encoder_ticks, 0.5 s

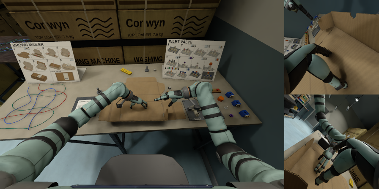R joints 21 22 -5 96 122 -103 -32, 415 -115 1007, 1 52 -85, 2 85 52, 61, tips 13 -11 103, 13 89 104, 6 37 63. L joints 42 23 -43 78 93 -78 -28, 454 25 893, 1 -2 -100, -2 100 -3, 81, tips 13 7 103, 18 -89 104, 4 -90 105. Torso joints 355. Base. Head 0 49. Camera 84 0 1481, 64 0 -77, 0 -100 0
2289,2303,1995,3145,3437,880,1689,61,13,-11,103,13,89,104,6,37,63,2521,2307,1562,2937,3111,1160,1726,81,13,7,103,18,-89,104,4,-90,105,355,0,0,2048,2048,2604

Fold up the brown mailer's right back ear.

2386,2329,1971,2978,3421,837,1637,33,13,10,90,13,69,91,6,37,63,2523,2301,1553,2920,3105,1156,1723,70,13,5,104,18,-89,104,6,-84,108,354,0,0,2048,2048,2604
